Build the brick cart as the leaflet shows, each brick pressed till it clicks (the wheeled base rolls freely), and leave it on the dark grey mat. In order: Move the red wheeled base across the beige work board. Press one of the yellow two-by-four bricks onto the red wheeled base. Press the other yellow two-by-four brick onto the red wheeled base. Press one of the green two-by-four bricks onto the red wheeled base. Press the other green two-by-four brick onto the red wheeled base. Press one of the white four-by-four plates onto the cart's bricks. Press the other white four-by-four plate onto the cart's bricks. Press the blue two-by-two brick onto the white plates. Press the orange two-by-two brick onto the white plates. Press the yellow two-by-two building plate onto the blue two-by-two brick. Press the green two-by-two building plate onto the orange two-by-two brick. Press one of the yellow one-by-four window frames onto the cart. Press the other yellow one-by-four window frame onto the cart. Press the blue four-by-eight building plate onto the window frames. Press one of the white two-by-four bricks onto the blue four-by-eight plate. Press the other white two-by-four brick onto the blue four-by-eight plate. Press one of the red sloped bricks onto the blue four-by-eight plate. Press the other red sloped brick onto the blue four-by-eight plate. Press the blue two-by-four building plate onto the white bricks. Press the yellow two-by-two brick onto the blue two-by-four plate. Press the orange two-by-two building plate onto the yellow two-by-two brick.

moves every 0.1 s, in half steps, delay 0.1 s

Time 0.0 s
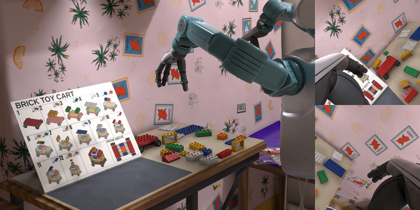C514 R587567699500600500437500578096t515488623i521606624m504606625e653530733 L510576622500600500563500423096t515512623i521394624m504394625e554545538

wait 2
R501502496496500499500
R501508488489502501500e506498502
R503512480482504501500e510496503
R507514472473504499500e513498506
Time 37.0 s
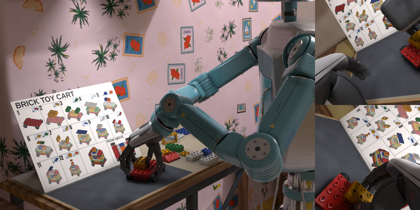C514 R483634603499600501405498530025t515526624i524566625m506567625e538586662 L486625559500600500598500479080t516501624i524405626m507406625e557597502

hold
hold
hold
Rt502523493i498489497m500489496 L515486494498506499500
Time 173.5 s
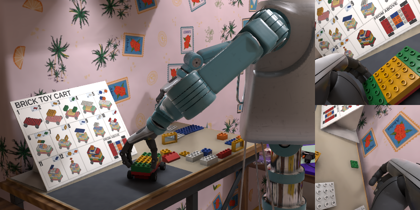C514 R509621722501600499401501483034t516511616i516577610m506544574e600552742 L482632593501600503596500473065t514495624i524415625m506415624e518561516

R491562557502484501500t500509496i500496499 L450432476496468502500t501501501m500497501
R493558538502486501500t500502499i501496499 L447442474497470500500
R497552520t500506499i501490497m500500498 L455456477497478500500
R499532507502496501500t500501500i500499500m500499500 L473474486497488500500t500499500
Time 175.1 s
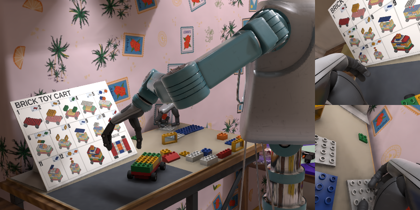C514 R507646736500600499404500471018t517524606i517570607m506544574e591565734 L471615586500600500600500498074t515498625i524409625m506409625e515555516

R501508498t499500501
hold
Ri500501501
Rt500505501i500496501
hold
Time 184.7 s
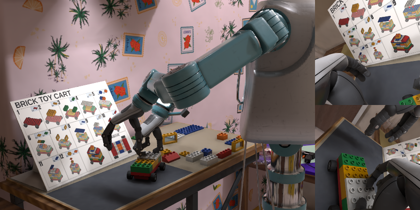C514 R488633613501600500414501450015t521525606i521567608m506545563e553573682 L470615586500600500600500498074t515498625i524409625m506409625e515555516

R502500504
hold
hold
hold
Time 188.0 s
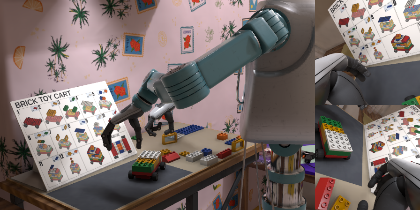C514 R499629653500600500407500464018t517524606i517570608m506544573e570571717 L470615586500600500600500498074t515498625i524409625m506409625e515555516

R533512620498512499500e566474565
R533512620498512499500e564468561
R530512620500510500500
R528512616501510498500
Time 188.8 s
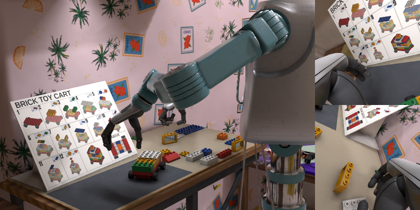C514 R512634701500600500402500480018t517524606i517570608m506544574e596561738 L470615586500600500600500498074t515498625i524409625m506409625e515555516

R504524514
hold
hold
hold
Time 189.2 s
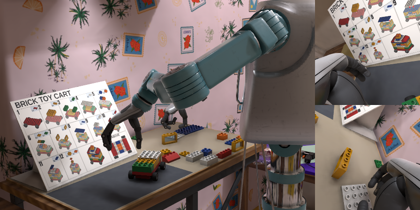C514 R513639706500600500402500483018t517524606i517570608m506544574e598562738 L470615586500600500600500498074t515498625i524409625m506409625e515555516

R497520500500498500500
R496536502
R497538500501498498500
R500530500
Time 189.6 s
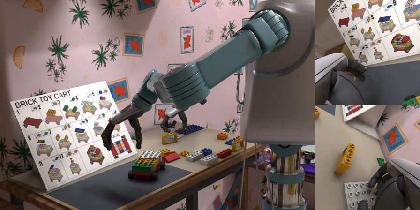C514 R513644706500600500402500482018t517524606i517570608m506544574e597564737 L470615586500600500600500498074t515498625i524409625m506409625e515555516

R500518500
hold
R502506501500500500500
hold
hold
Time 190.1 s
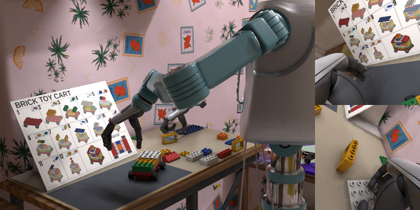C514 R513646706500600500402500481017t517524606i517570607m506544574e596565736 L470615586500600500600500498074t515498625i524409625m506409625e515555516

Ri500496500
hold
Ri501496500
Ri501496500
Rt500506499i501495498m500500499
Rt501513496i502489495m500500497
Rt501519493i503484491
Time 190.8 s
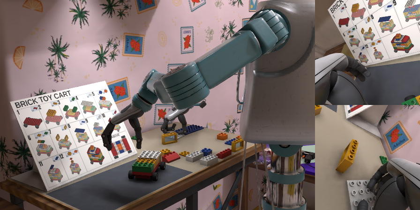C514 R513646706500600500402500481016t517524606i518567608m506544574e596565736 L470615586500600500600500498074t515498625i524409625m506409625e515555516

Rm500500497
Rt501519493i503482491m500500497
Rm500500497
Rm500500497
hold
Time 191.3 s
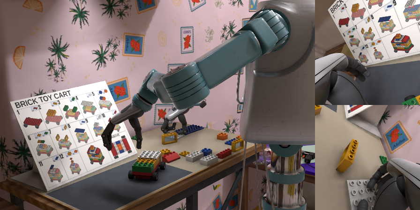C514 R513646706500600500402500481015t517525607i518567608m506544569e596565736 L470615586500600500600500498074t515498625i524409625m506409625e515555516

Rm500500497
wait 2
R500478497500492500500m500500497
R501448493500480500500e497456520
R499424489500468500500
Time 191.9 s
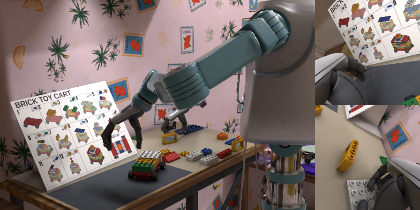C514 R513645706501600500402501479015t517525607i518567608m506544565e596564736 L470615586500600500600500498074t515498625i524409625m506409625e515556516

R500420480500458500500t502519491m500501499
R501416476500456500500
R500416474498458499500
R500424477498464499500
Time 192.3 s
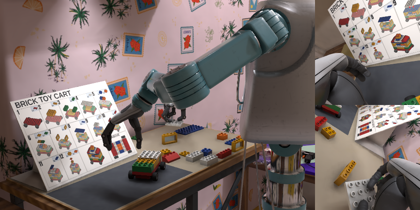C514 R513628702500600501411500454015t517525607i518566608m506544563e594552741 L470615586500600500600500498074t515498625i524409625m506409625e515555516

R500438480498472499500
R501464488498484499500
hold
hold
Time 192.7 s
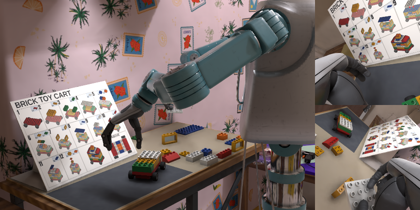C514 R513615699500600500422500437015t517525607i518566608m506545563e593547742 L470615586500600500600500498074t515498625i524409625m506409625e515555516

R500500500500500500500
R498500499
B501502504
B502507517
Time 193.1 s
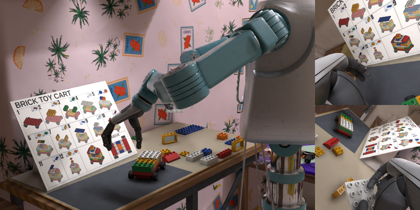C514 R513615698500600500423500436015t517525607i518566608m506545563e593547742 L470615586500600500600500499074t515498625i524409625m506409625e515555516

B503514535
B505520550
B506524559
B506525562
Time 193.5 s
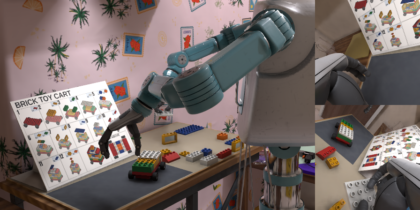C514 R499615681500600500431500428015t517525607i518566608m506545563e577547736 L470615565500600500599500510074t515498625i524409625m506409625e521555503

B505524560
B505521552
B504515538
B502508520
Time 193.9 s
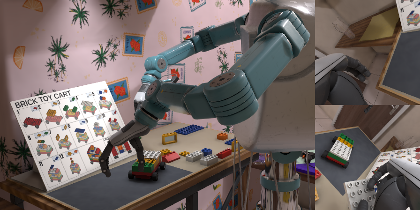C514 R483615653500600500444500417015t517525607i518566608m506545563e549547720 L475615534500600500596500527074t515498625i524409625m506409625e536555481

hold
hold
hold
hold
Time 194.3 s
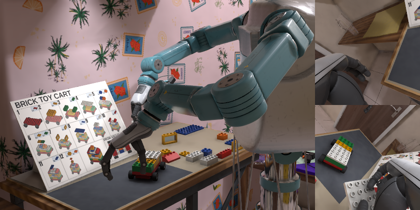C514 R482615650500600500446500416015t517525607i518566608m506545563e544547716 L476615531500600500596500529074t515498625i524409625m506409625e540555477

hold
hold
hold
R501506470500484500500
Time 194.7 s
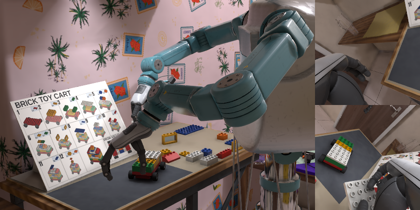C514 R482615650500600500446500416015t517525607i518566608m506545563e545547716 L476615531500600500596500529074t515498625i524409625m506409625e540555477

R504512437500466500500
R506516411500452500500
R506518398500446500500
R507520391500442500500t503519491i502483491
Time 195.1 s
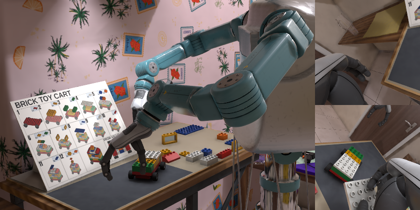C514 R482618636500600500470500405015t517525607i518566608m506545563e538550710 L476615530500600500596500529074t515498625i524409625m506409625e540555477

R508520389499440502500e438526408
R508520389499440502500e441522397
R506520393499440502500e448520388
R505518403500444500500
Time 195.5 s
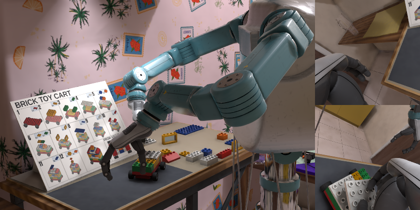C514 R484622613500600499513499401015t518525607i517566608m506545563e525556691 L476615531500600500596500529074t515498625i524409625m506409625e540555477

R504516417502450501500
R504524440500460503500
R503530464499470502500
R502522484500484500500
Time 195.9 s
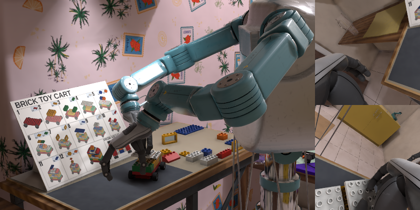C514 R485627597500600499546500411015t518525607i517566608m506545563e518560668 L476615530500600500596500529074t515498625i524409625m506409625e540555477

R501508496500494500500
hold
hold
hold
hold
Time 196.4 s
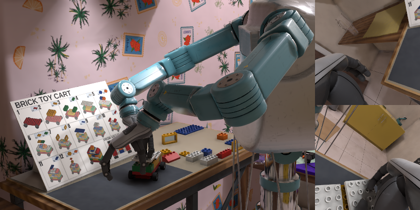C514 R485629596500600499550499413015t518525607i517566608m506545563e518561663 L476615531500600500596500529074t515498625i524409625m506409625e540555477

R499500502507504498500
R499502502511508496500
R499508502508506496500
R499516502
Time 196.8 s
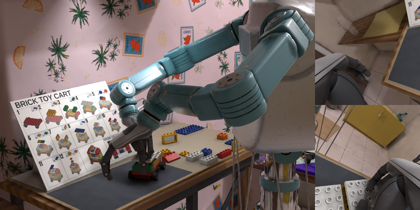C514 R485629596502600504547503412015t518525607i517566608m506545563e517561662 L476615530500600500596500529074t515498625i524409625m506409625e540555477

R502514501
R502506501
R500502503
R500502503
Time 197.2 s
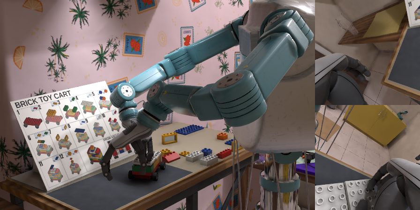C514 R485632597502600504547503412015t518525607i517566608m506545563e518562661 L476615530500600500596500529074t515498625i524409625m506409625e540555477

R500502503
R500504503
R500504500
R500504500
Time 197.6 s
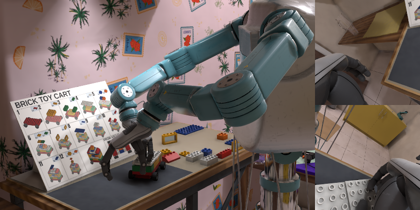C514 R485632597502600504547503412015t518525607i517566608m506545563e518562661 L476615530500600500596500529074t515498625i524409625m506409625e540555477

hold
hold
hold
R500514500
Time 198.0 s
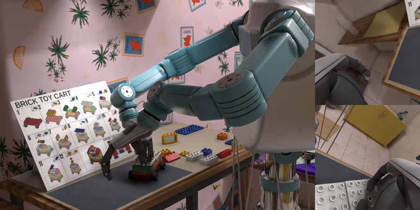C514 R485632597502600504547503412015t518525607i517566608m506545563e518562661 L476615530500600500596500529074t515498625i524409625m506409625e540555477

R500522500
R500530503503500500500
R502536507504500501500
R504542508
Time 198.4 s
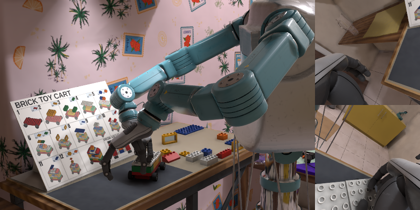C514 R485633596502600504547502412016t518525606i517567607m506545563e518562660 L476615530500600500596500529074t515498625i524409625m506409625e540555477

R503546510504500501500
R503546510507500501500
R504546511
hold
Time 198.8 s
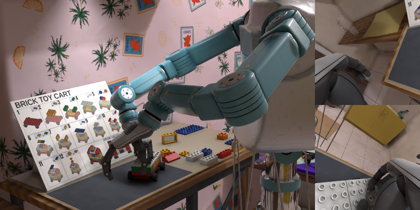C514 R484633596501600505547504412016t518525606i517567606m506545563e518562659 L476615530500600500596500529074t515498625i524409625m506409625e540555477

R504540514501500498500
R503528512
R504516511501500498500t501518493
R504508508
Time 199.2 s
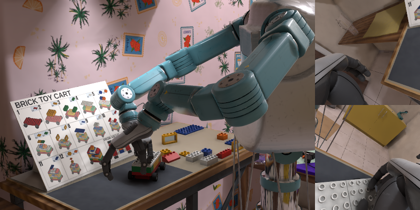C514 R485633596501600504547503412016t518525606i517567606m506545563e518563659 L476615531500600500596500529074t515498625i524409625m506409625e540555477

R502502507501500498500e497494508
R502500504
hold
hold
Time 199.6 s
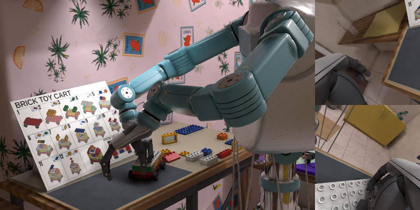C514 R485633597502600504547503412015t518525607i517567608m506545563e518562661 L476615530500600500596500529074t515498625i524409625m506409625e540555477

hold
hold
hold
hold
R500506500
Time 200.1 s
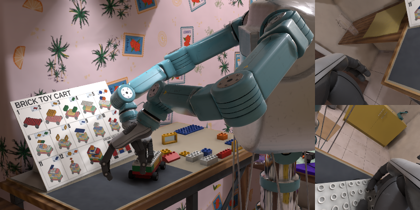C514 R485633597502600504547503412015t518525607i517567608m506545563e518562661 L476615530500600500596500529074t515498625i524409625m506409625e540555477

R500512500
R500500500
hold
hold
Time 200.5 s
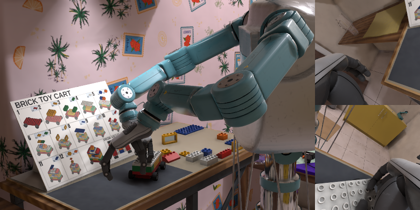C514 R485633597502600504547503412015t518525607i517566608m506545563e518562661 L476615530500600500596500529074t515498625i524409625m506409625e540555477

hold
hold
hold
R500492500
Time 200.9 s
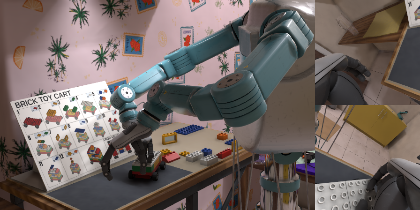C514 R485633597502600504547503412015t518525607i517566608m506545563e518562661 L476615530500600500596500529074t515498625i524409625m506409625e540555477

R500486500
R500488500
hold
L500500500
